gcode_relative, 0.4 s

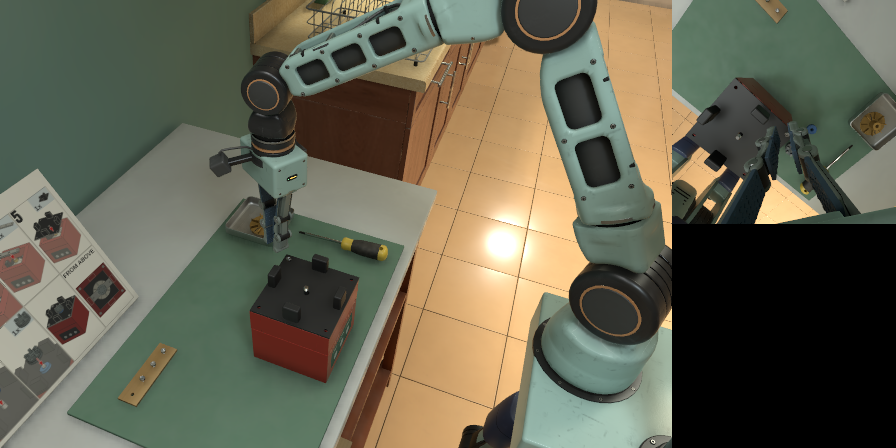R 537 -31 213, 0 0 -100, 86 -51 0, 16. Base. Camera 223 575 855, 24 -70 -67, -93 -36 5

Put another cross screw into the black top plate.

G91 G1 X35.1 Y53.4 Z-10.7 A-0.1 B0.0 C46.5 S15.6
